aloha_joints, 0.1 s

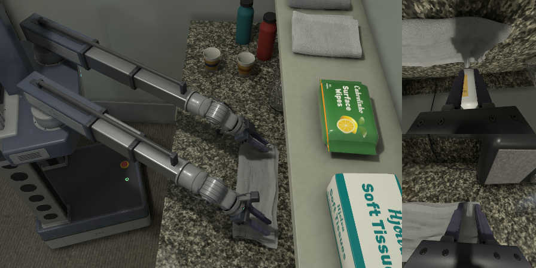R joints 47 140 140 19 -47 153, 661 -753 66, 63 -34 -70, -47 -88 0, 26. L joints -46 197 198 -26 -50 37, 762 -464 69, 69 -24 -69, 33 95 0, 22. Torso joints 624. Camera 364 -1160 1174, 14 58 -80, 97 -25 -1
[-0.811, 0.197, 0.198, -0.451, -0.869, 0.647, 0.27, 0.828, 0.140, 0.140, 0.328, -0.827, 2.673, 0.33, 0.624]

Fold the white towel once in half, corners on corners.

[-0.829, 0.182, 0.184, -0.494, -0.849, 0.687, 0.27, 0.853, 0.123, 0.122, 0.385, -0.790, 2.616, 0.33, 0.624]
